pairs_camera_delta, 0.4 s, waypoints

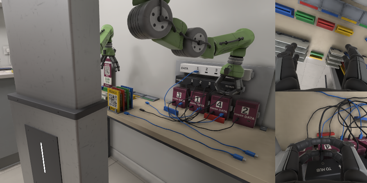R 420 15 800, -9 94 34, -72 -30 63, 0, tips 18 -5 128, 18 4 128, -18 10 128, -18 -10 128. L -209 -164 1202, -2 96 28, 89 15 -44, 126, tips 18 74 147, 18 -74 147, -18 -74 147, -18 74 147. Base. Camera 367, 2 -97 -26

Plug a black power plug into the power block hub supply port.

R: position x=+0 y=-1 z=+4 rotation rx=+0.4 ry=+0.3 rz=-0.4 thumb thumb_x=+0 thumb_y=+17 thumb_z=-14 index index_x=+0 index_y=-27 index_z=-23 middle middle_x=+0 middle_y=-27 middle_z=-22 ring ring_x=+0 ring_y=+28 ring_z=-21 | L: position x=-1 y=+0 z=+0 rotation rx=+0.2 ry=+0.0 rz=-0.1 | base forward=+0 left=+0 turn_left=+0.0
